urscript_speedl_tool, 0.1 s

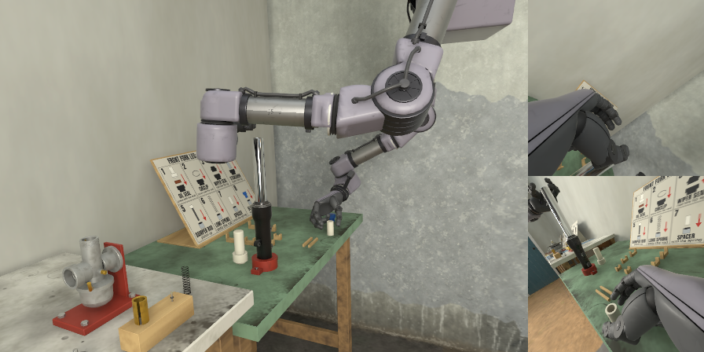R 188 378 1181, 3 57 -82, -100 1 -3, 38, tips 15 21 125, 23 74 125, 5 73 126, -11 40 66, -27 38 60. L -53 42 917, 61 -1 79, 79 1 -61, 34, tips 15 -22 124, 23 -71 125, 5 -71 125, -11 -40 66, -27 -37 59. Base. Camera 415, -1 18 98, 100 6 0

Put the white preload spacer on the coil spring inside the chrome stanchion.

speedl(in_tool([0.000, 0.000, 0.000, 0.00, 0.00, 0.00]), a=5) # right
rq_move(161) # right
set_thumb([-0.001, 0.033, 0.000]) # right
set_index([0.001, -0.015, -0.006]) # right
set_middle([0.000, -0.022, -0.001]) # right
set_ring([0.000, 0.000, 0.000]) # right
set_little([0.000, 0.000, 0.000]) # right
speedl(in_tool([0.000, 0.000, 0.000, 0.00, 0.00, 0.00]), a=5) # left
rq_move(163) # left
set_thumb([0.000, 0.000, 0.000]) # left
set_index([0.000, 0.000, 0.000]) # left
set_middle([0.000, 0.000, 0.000]) # left
set_ring([0.000, 0.000, 0.000]) # left
set_little([0.000, 0.000, 0.000]) # left
set_base([0.000, 0.000, 0.00])
